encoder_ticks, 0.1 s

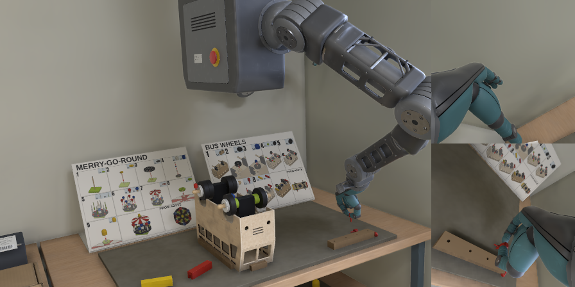R joints 34 52 -94 109 17 -24 4, 324 -108 85, 25 -4 -97, 18 98 0, 1, tips 18 34 106, 19 57 108, 7 44 66, -10 42 58. L joints 49 34 -27 125 40 -115 44, 496 190 552, 0 0 -100, -100 0 0, 96, tips 15 12 123, 21 -106 124, 4 -106 125, -13 -107 122. Torso joints 581. Base. Camera -603 -1075 589, 43 88 -19, 89 -45 -6
2440,2635,982,3287,2237,1779,2094,1,18,34,106,19,57,108,7,44,66,-10,42,58,2609,2435,1743,3474,2505,739,2548,96,15,12,123,21,-106,124,4,-106,125,-13,-107,122,581,0,0,2048

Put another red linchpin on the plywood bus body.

2395,2640,1013,3391,2180,1680,2128,0,18,36,106,19,53,106,7,44,66,-10,43,58,2610,2435,1743,3474,2505,739,2548,96,15,12,123,21,-106,124,4,-106,125,-13,-107,122,581,0,0,2048
